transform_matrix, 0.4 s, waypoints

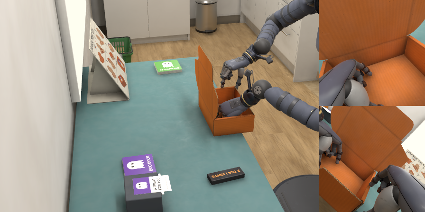R 473 -135 85, 36 11 -93, 89 26 38, 46, tips 15 -3 124, 17 73 127, 6 44 74, -10 40 67, -21 39 59. L 512 21 18, 2 -45 -89, -100 -8 3, 49, tips 15 -2 124, 15 -89 126, 6 -43 75, -10 -40 66, -21 -39 60. Base. Camera 875 1505 952, -5 -87 -50, -100 8 -4
right matrix: -0.284 0.888 0.363 0.473 0.959 0.264 0.105 -0.135 -0.002 0.377 -0.926 0.085; gripper: 0.046; thumb: 0.015 -0.003 0.124; index: 0.017 0.073 0.127; middle: 0.006 0.044 0.074; ring: -0.010 0.040 0.067; little: -0.021 0.039 0.059
left matrix: 0.087 -0.996 0.016 0.512 -0.887 -0.085 -0.454 0.021 0.453 0.026 -0.891 0.018; gripper: 0.049; thumb: 0.015 -0.002 0.124; index: 0.015 -0.089 0.126; middle: 0.006 -0.043 0.075; ring: -0.010 -0.040 0.066; little: -0.021 -0.039 0.060
base: 0.000 0.000 0.000

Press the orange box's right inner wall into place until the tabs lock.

right matrix: -0.285 0.890 0.355 0.474 0.959 0.266 0.103 -0.137 -0.002 0.370 -0.929 0.092; gripper: 0.057; index: 0.015 0.095 0.126; middle: 0.006 0.044 0.075
left matrix: 0.095 -0.996 0.004 0.512 -0.888 -0.086 -0.452 0.022 0.450 0.039 -0.892 0.014; gripper: 0.052; index: 0.014 -0.093 0.125
